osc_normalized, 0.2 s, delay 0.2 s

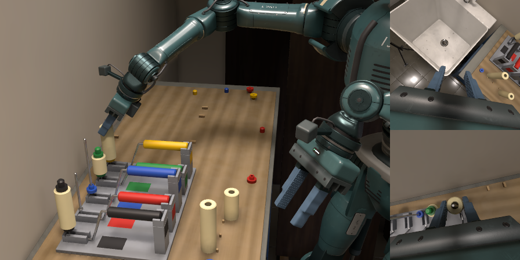R 663 -351 153, 49 -27 -83, -50 -86 -1, 35. L 478 299 282, 54 0 -84, 0 -100 0, 44. Base. Camera 852 896 807, -29 -83 -48, -94 34 -2

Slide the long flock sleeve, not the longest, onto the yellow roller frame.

[0.000, 0.000, 0.000, 0.000, 0.000, 0.000, 0.09, 0.000, 0.000, 0.000, 0.000, 0.000, 0.000, 0.20, 0.000, 0.000, 0.000]
